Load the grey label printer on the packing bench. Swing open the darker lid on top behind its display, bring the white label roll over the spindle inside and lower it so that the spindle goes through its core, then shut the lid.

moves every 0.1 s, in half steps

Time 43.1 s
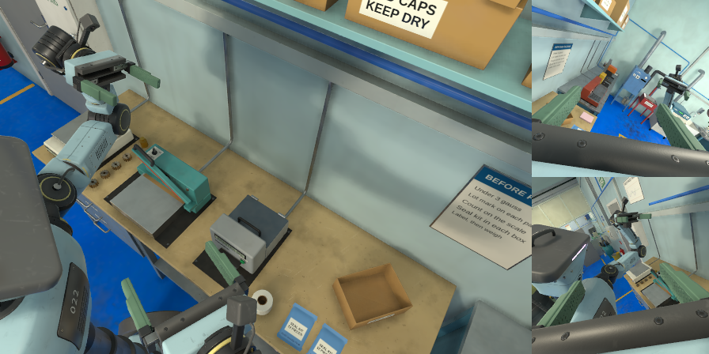C554 R470615298442513581581520555110e478672221 L441615386586508450454469417110e392682436

hold
R500504500 L500504500
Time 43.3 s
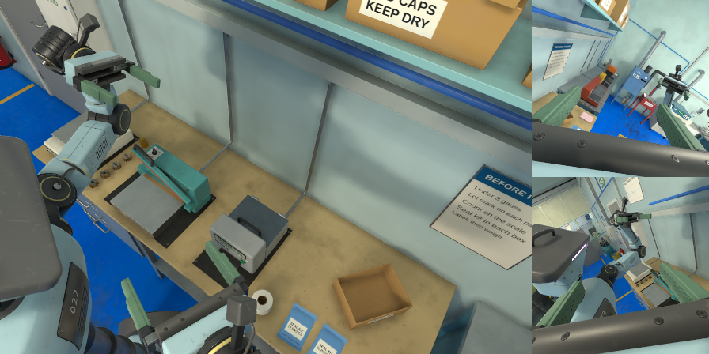C554 R470615298442513581581520555110e478672221 L441615386586508450454469417110e392682436

R500516500e500516500 L500516500e500516500
R500532500e500532500 L500532500e500532500
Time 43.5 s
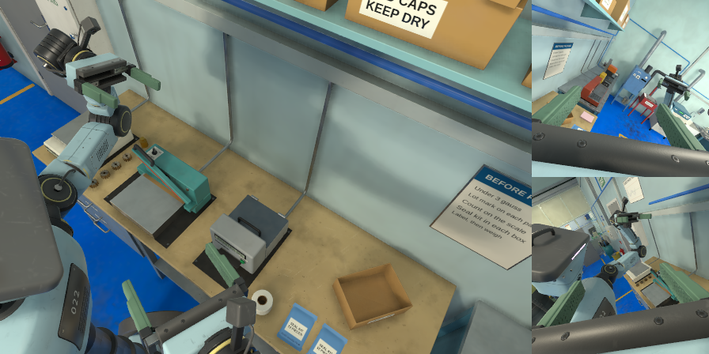C554 R470618298442513581581520555110e478673221 L441618386586509450454469417110e392683436

R501546502e500546500 L500546500e504546499
R501552502e499550498 L500552500e506552498
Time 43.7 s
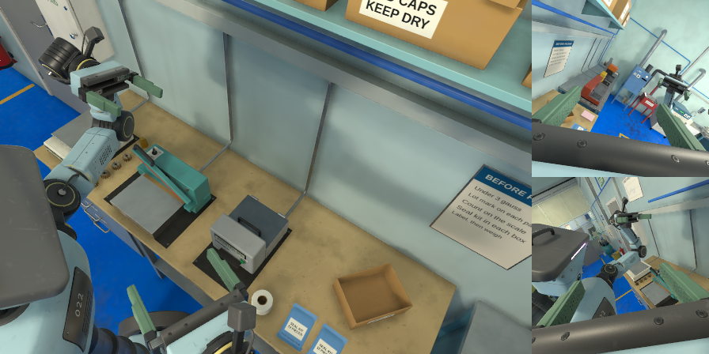C554 R470623298442513581581521555110e478678221 L441623386586508450454469417110e393689436

R500546500e499546498 L500546500e502546499
R499538498e500540500 L500538500e500538500
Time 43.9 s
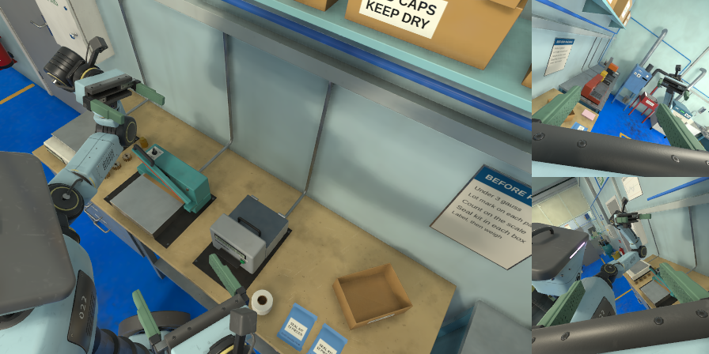C554 R470628298442513581581521555110e478683221 L441628386586508450454469417110e393694436

R499538498e500538500 L500538500e500538500
R500538500e500538500 L500538500e500538500
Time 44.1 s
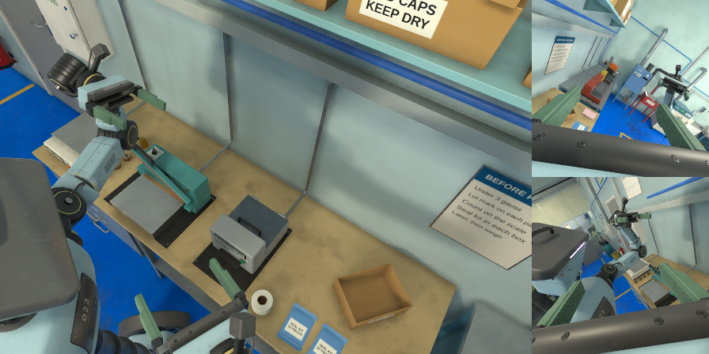C554 R470632298442513581581521555110e478688221 L441632386586508450454469417110e393698436

R500538500e500536500 L500538500e500536500
R500536500e500536500 L500536500e498536501
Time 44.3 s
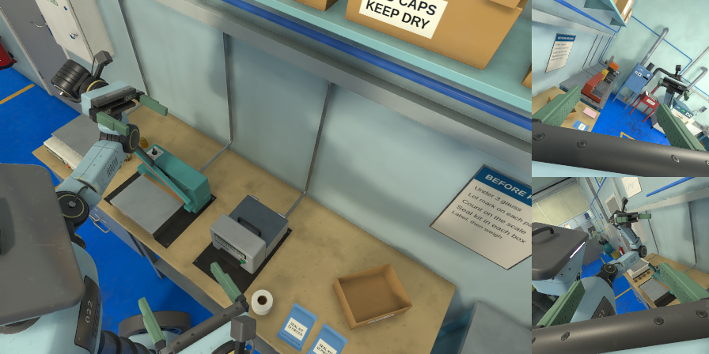C554 R470636298442513580581521555110e478692221 L441636386586508450454469417110e393702436

R500532500e501534502 L500532500e494532502
R500522500e501524504 L500522500e490520504
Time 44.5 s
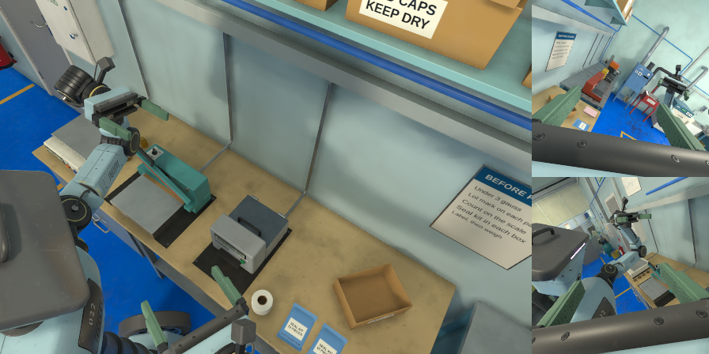C554 R470640298442513581581521555110e478695221 L441640386586509450454468417110e393706436

Le490510504
hold
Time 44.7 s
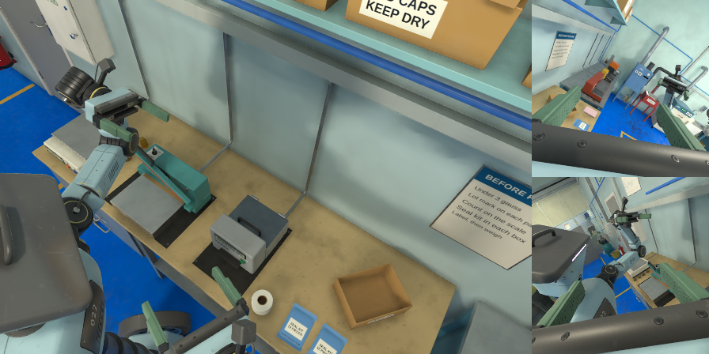C554 R470640298442513581581521555110e478697222 L441640386586508450454468417110e392707436

hold
hold
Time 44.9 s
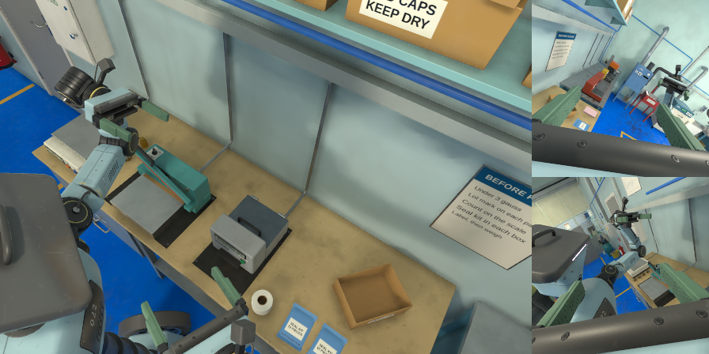C554 R470640298442513580581520555110e478697222 L441640386586508450454469417110e391707436

hold
L501502502
L514508507503500503500
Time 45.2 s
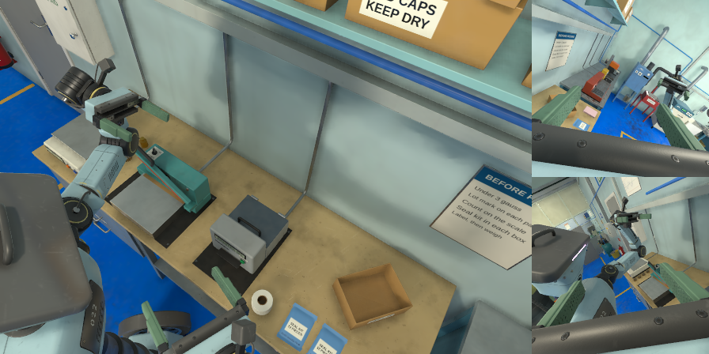C554 R470640298442513581581520555110e478697222 L441640386586508450454469417110e392707436

L541522520508498506500
L574546536513496512500
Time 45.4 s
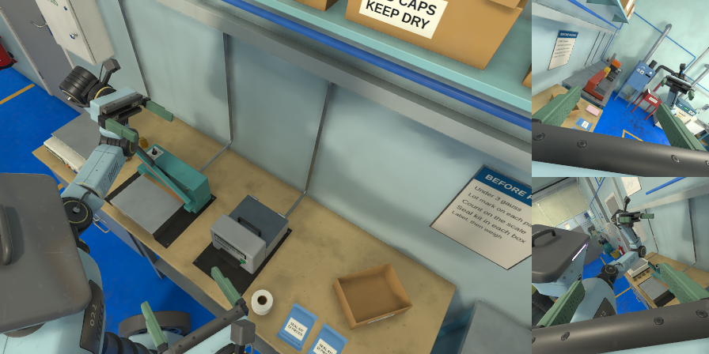C554 R470640298442513581581520555110e478697222 L445642387586512450455470416110e392707436

L600574550519494518500
L620610560527494524500
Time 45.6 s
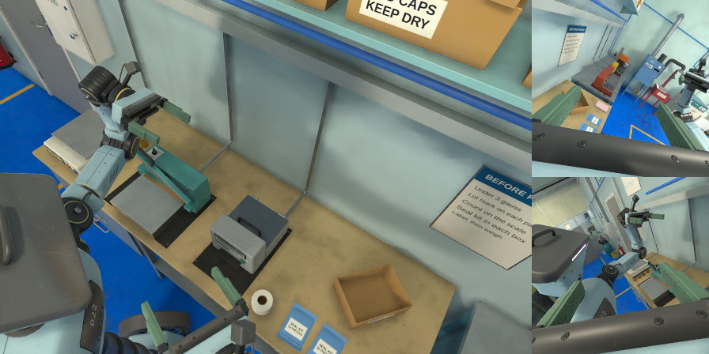C554 R470640298442513581581520555110e478697222 L456650393586521453459473413110e393709436

L629650568533498532500
L624690572539502538500
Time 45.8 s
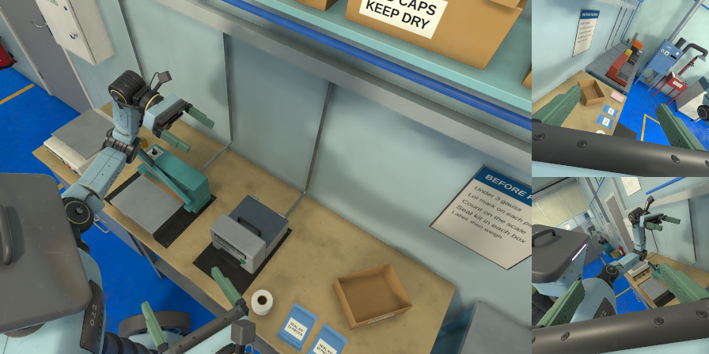C554 R470640298442513581581520555110e478697222 L470665400583536457462480410110e393713435

L605726570543506542500
L572748564545514545500
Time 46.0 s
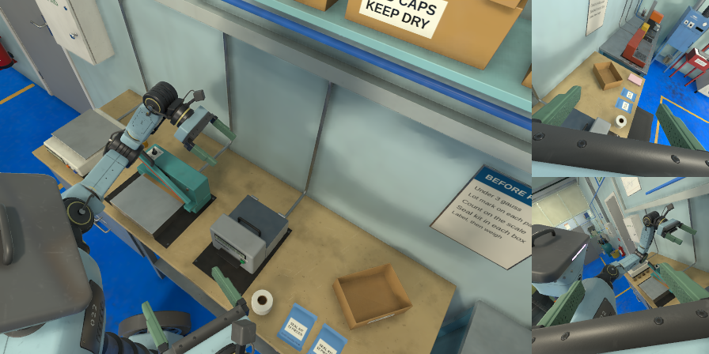C554 R470640298442513581581521555110e478697222 L482689407575554462462488408110e393717434

L537758558544520547500
L505746549538524546500
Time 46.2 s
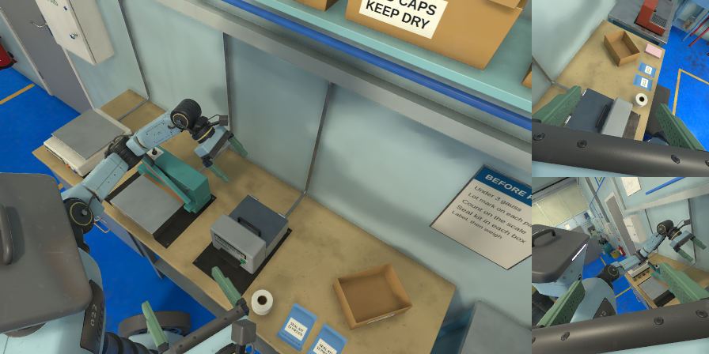C554 R470640298442513581581521555110e478697222 L486717413562572467457496410110e392721433

L478718538533526543500
L464678529527524537500
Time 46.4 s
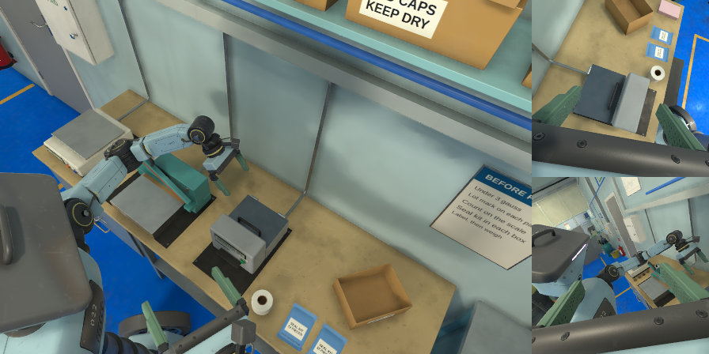C554 R470640298442513581581521555110e478697222 L485741418546584472448499415110e390723432

L463628519518518527500e493520492
L475576511512512516500
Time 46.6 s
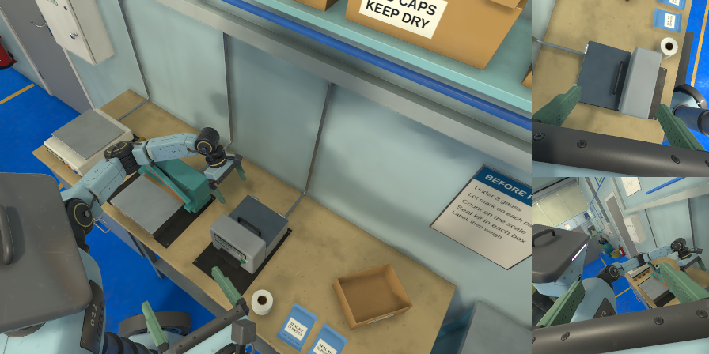C554 R470640298442513581581521555110e478697222 L481756420535590475442500419110e389726431

L488530505
hold
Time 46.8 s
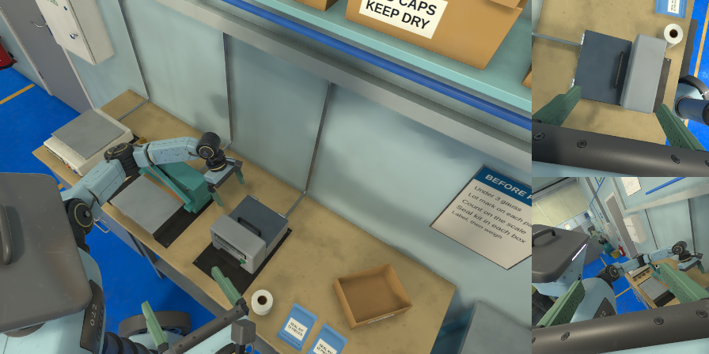C554 R470640298442513581581521555110e478697222 L479760420531592477440500420110e389726431

hold
hold
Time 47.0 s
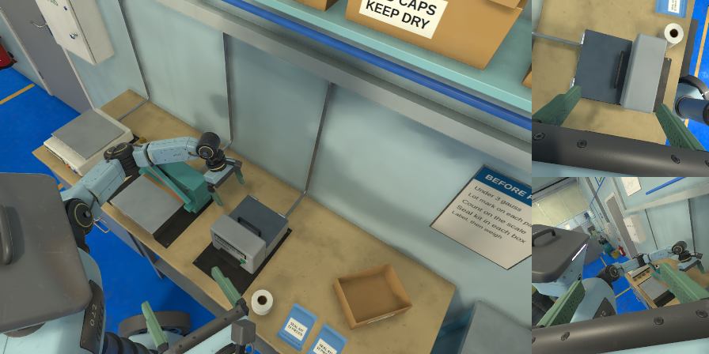C554 R470640298442513581581520555110e478697222 L479759420532592477440500420110e389726431

hold
hold
L505510496500500500460
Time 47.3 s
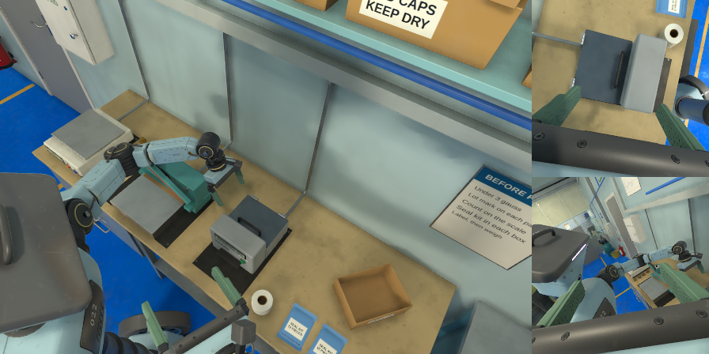C554 R470640298442513581581521555110e478697222 L479759420532592477440500420110e389726431

L510522494500500500460
L515534492498500501460
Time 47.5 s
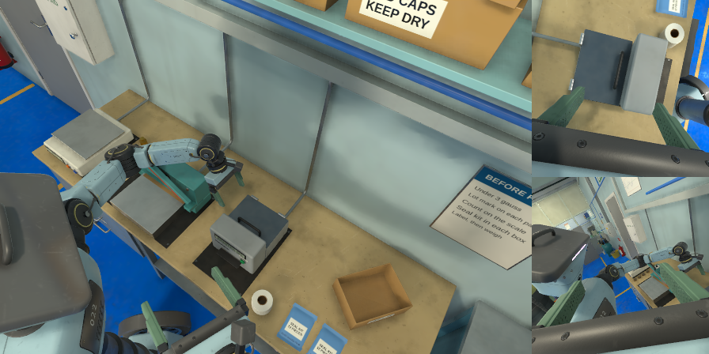C554 R470640298442513581581520555110e478697222 L480762420531592477440500420093e390727431

L518540490500500500460
L518542490500500500460
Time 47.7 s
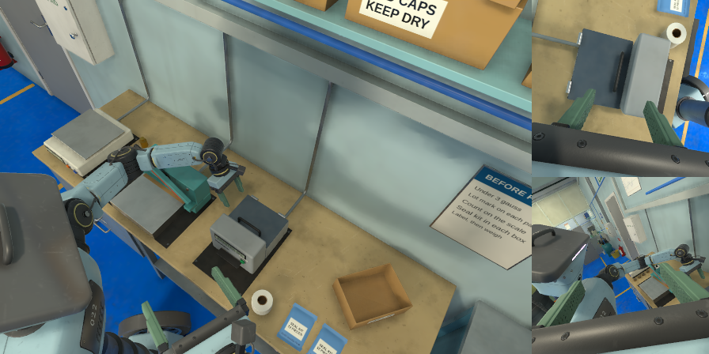C554 R470640298442513581581521555110e478697222 L482766419531592477440500420064e392730429

L518542490500500500460
L518542490500500500471
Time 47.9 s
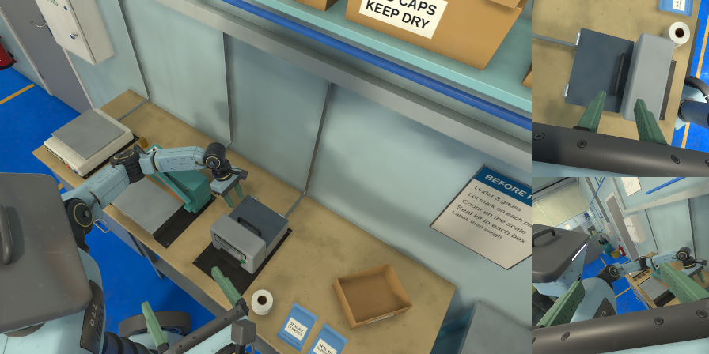C554 R470640298442513581581521555110e478697222 L484770418531592476440500420035e393732428

L519542488
L518542490
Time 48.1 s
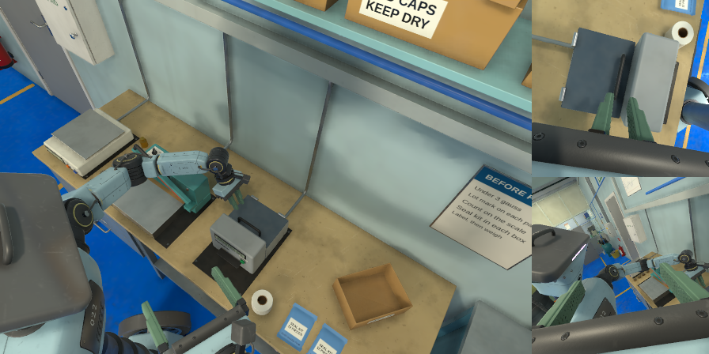C554 R470640298442513581581521555110e478697222 L486775416531592476440500420021e395734426

L518542490
L518542490
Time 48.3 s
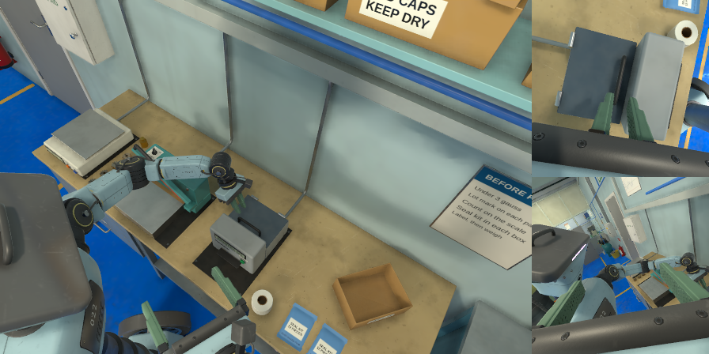C554 R470640298442513581581521555110e478697222 L488780415531592476440500420021e397736425

L518542490
L518546487
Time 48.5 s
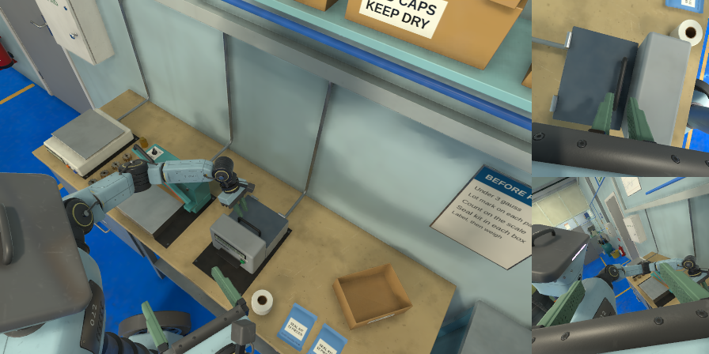C554 R470640298442513581581521555110e478697222 L490784414531592476440500420021e398738423

L518550487
L519554486e520528474
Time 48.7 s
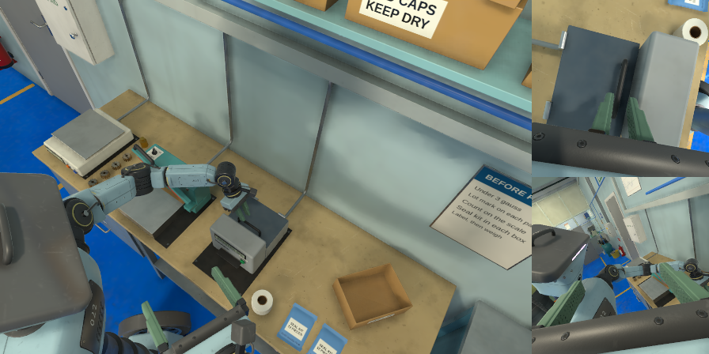C554 R470640298442513581581521555110e478697222 L492790413531592476440500420021e400741421

L519556486
L516550488
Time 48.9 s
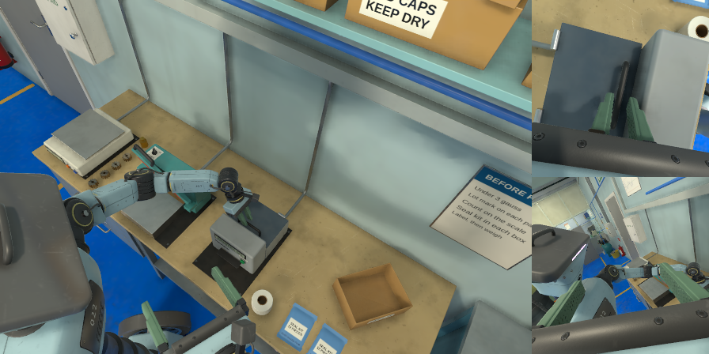C554 R470640298442513581581521555110e478697222 L494796411531592476440500420021e402744418

L513540491
L509528492
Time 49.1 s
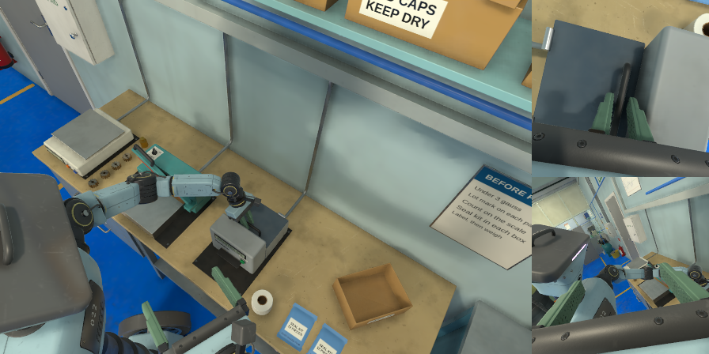C554 R470640298442513581581521555110e478697222 L496800410531592476440500420021e404745416

L506516495
hold
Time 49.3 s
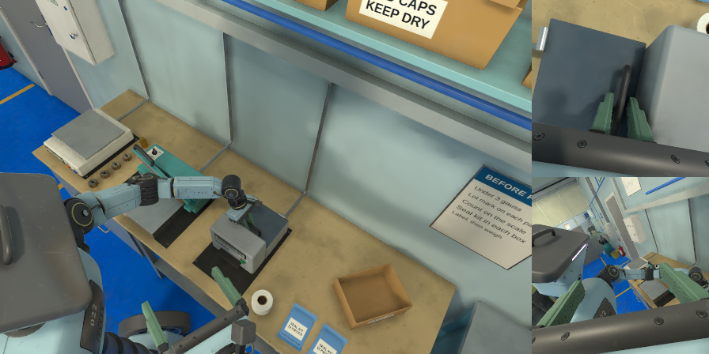C554 R470640298442513581581521555110e478697222 L496802409531592476440500420021e405746415

hold
L500500500500500500479
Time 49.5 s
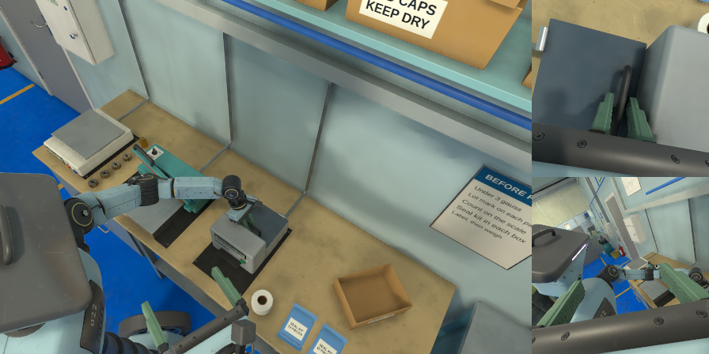C554 R470640298442513581581521555110e478697222 L497802409531592477440500420021e405746415

hold
hold
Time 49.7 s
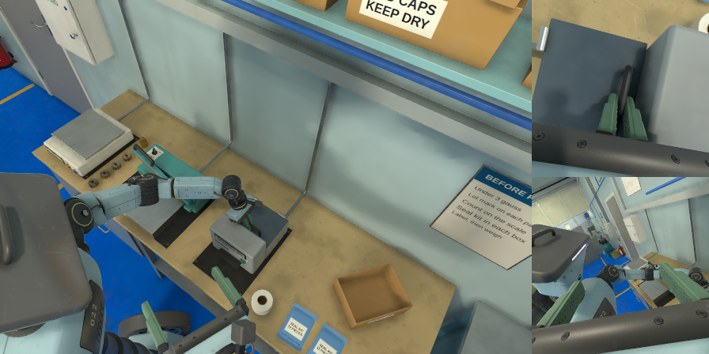C554 R470640298442513581581521555110e478697222 L497802410531592477440500420010e405746415

L499500498
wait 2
L501490502
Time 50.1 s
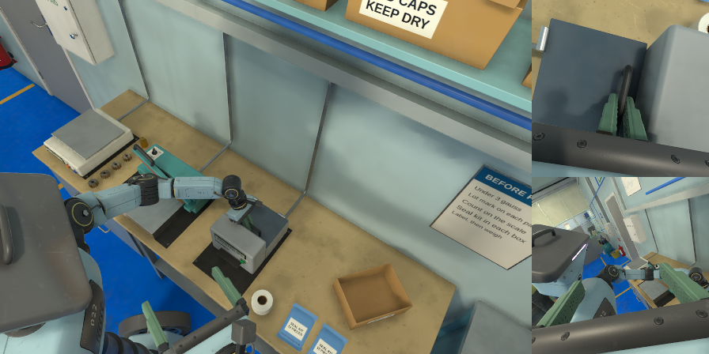C554 R470640298442513581581521555110e478697222 L497802410531592477440500420010e405746415

L504478505
L511460512
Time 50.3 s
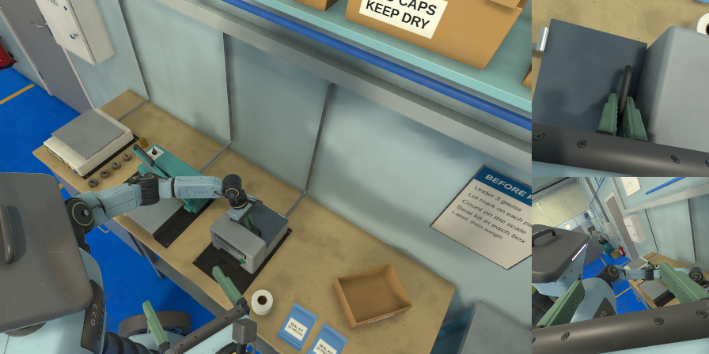C554 R470640298442513581581521555110e478697222 L497801410531592476440499420010e405746415

L517440522503500497500
L525436531506500495500
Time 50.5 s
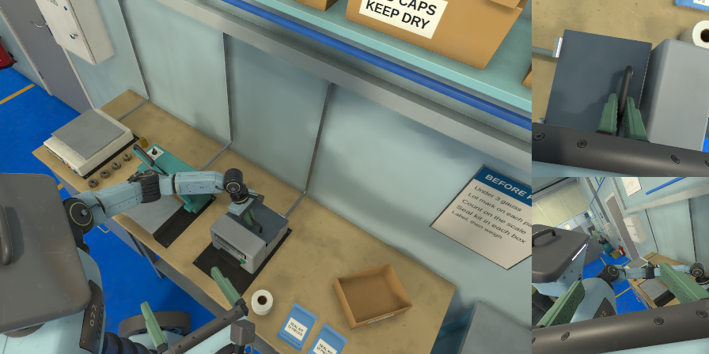C554 R470640298442513580581520555110e478697222 L498794412531592477440500420010e407743416

L533434543508500493500
L542438554509500492500
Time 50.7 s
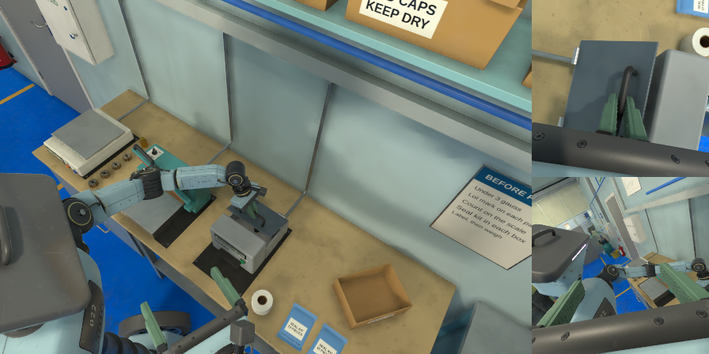C554 R469640298442513581581520555110e478697222 L502787417533592478439503421010e409740418

L547450560509498492500
L553462566511498491500
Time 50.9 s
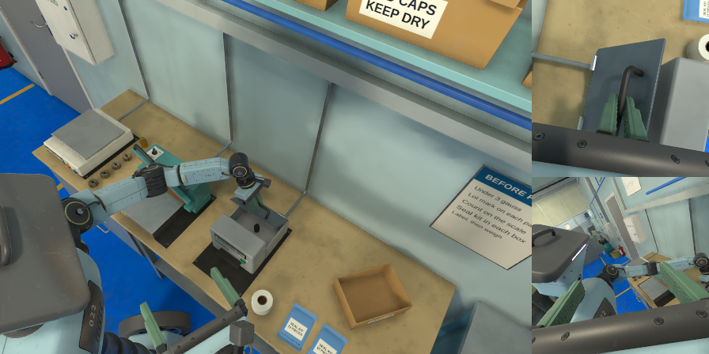C554 R469640297442513581581520555110e478697222 L506781423535592481439507421010e413737418

L555474569511498491500
L557488570510498494500
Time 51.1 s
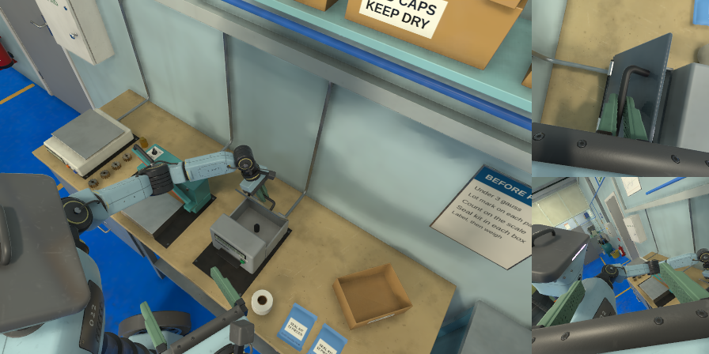C554 R469640298442513581581520555110e478697222 L512778430537591484439511421010e418733418

L554498567510498494500
L542506551
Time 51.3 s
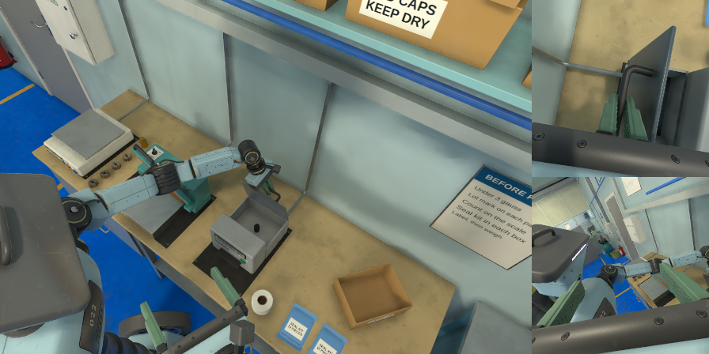C554 R470640298442513581581520555110e478697222 L517778437539591486440514422010e425729415

L530510535507498496500
L520510520
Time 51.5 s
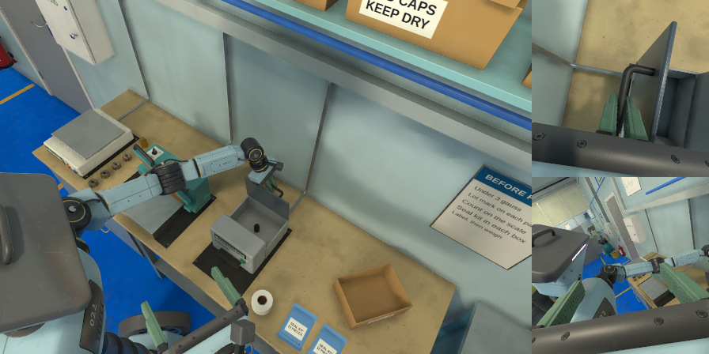C554 R470640298442513581581520555110e478697222 L519778440540591488440516422010e430726414

L515510511503498497510
hold
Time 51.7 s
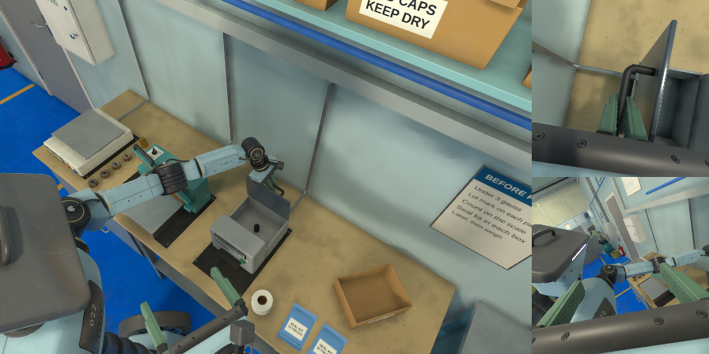C554 R469640298442513581581520555110e478697222 L520778441540591488440516422010e432724413

hold
hold
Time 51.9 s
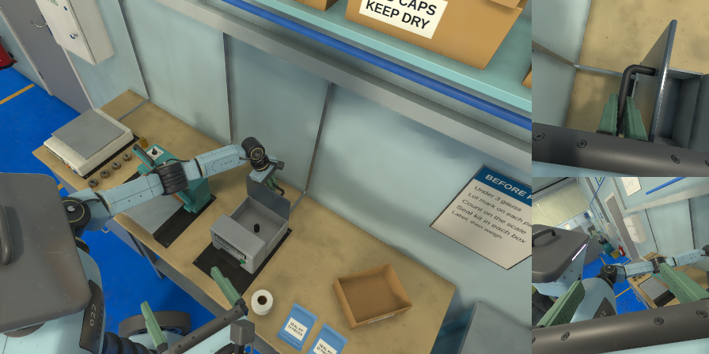C554 R469640298442513581581520555110e478697222 L520778441540591488440516422010e432724413

hold
hold
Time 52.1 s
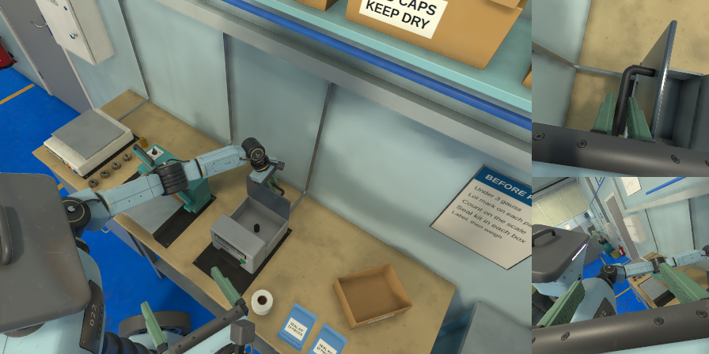C554 R470640298442513581581520555110e478697222 L521779441541591488440517422020e432724412

hold
hold
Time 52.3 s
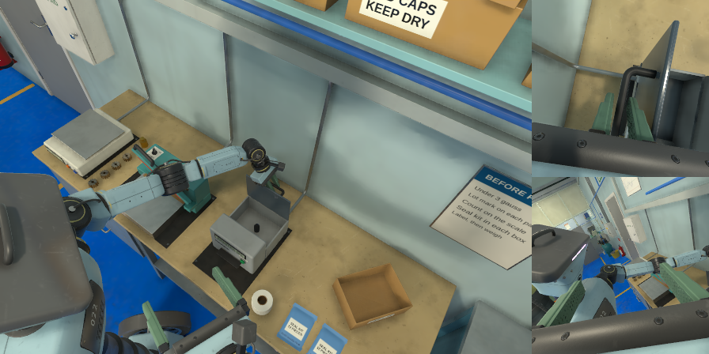C554 R470640298442513581581521555110e478697222 L521779441541591489440517421020e432725412

hold
hold
hold
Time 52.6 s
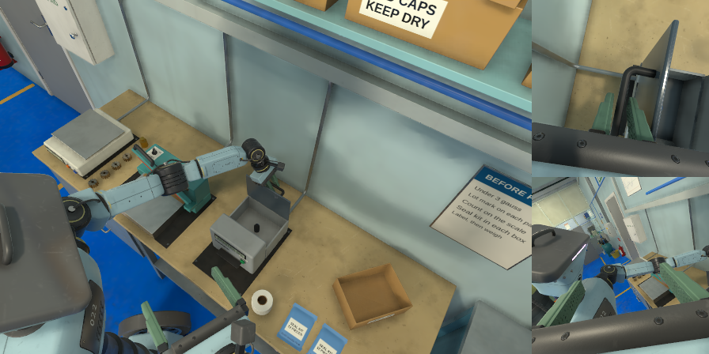C554 R470640298442513581581521555110e478697222 L521779441541591489441517421020e432725412

L494488502
L487474503
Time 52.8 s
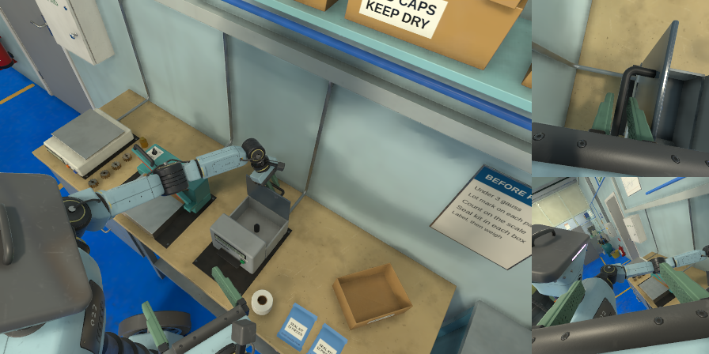C554 R470640298442513580581521555110e478697222 L520778441541591489440517421020e431725413

L480452507
L471436507e464500529
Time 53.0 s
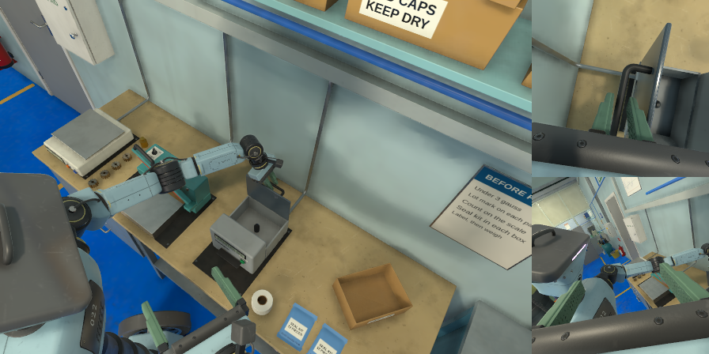C554 R470640298442513580581521555110e478697222 L518774442541591489441517421020e428725416

L464424505e458498531
L463426495500500500509e460496530
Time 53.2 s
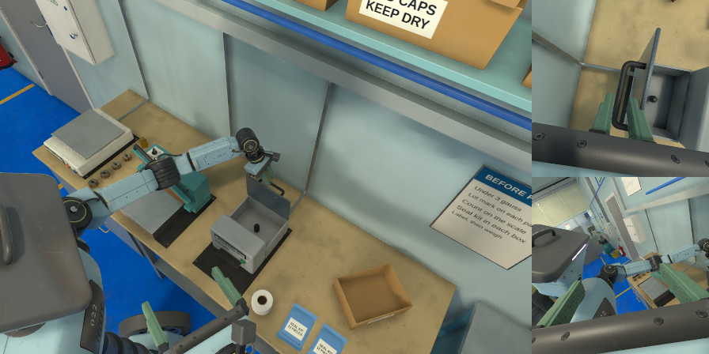C554 R470640298442513580581521555110e478697222 L514766442541591489441517421020e424725419

L468446464497498500500
L475474429496496501511
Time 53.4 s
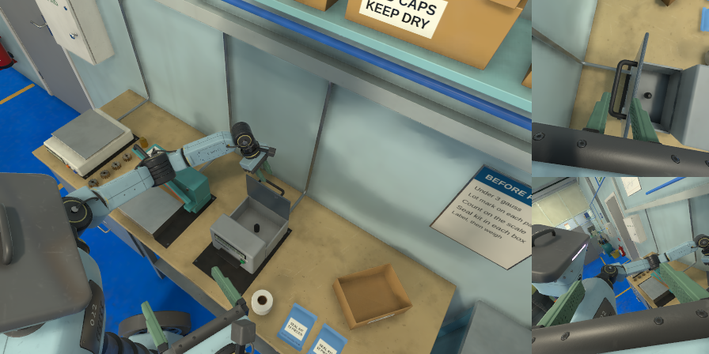C554 R470640298442513580581520555110e478697222 L511759439541590489441517421029e419725422

L484502410496496501500
L493522402496496501509
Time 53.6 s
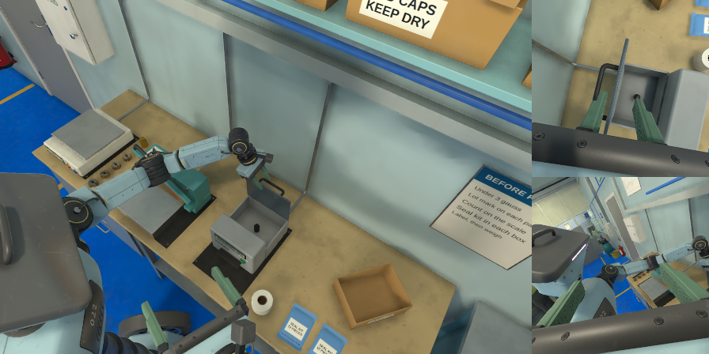C554 R470640298442513580581521555110e478697222 L509759429541590488443516420038e415728423

L496532399494494500500
L496532399493494501509e491540481
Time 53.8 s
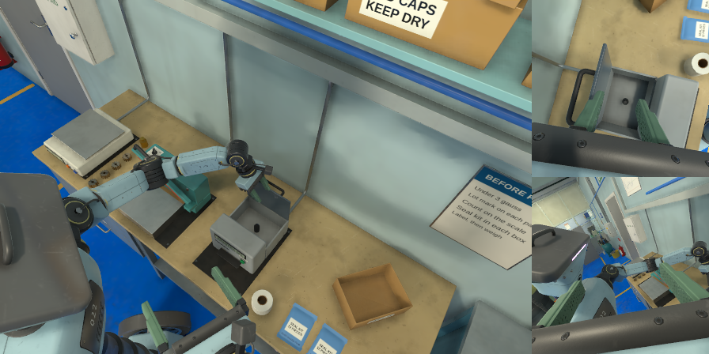C554 R470640298442513580581521555110e478697222 L508762418541590487444514418047e413732421

L496532399493496501500e497540476
L498532398494496500509e502538475
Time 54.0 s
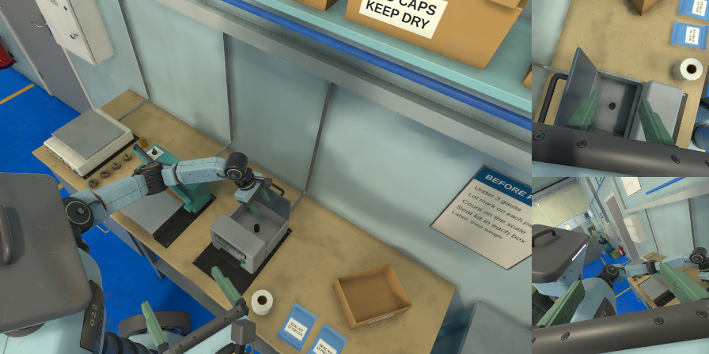C554 R470640298442513580581521555110e478697222 L507765407541590486446512417056e413736419

L496532399494496500500e503536473
L495532400496496501509
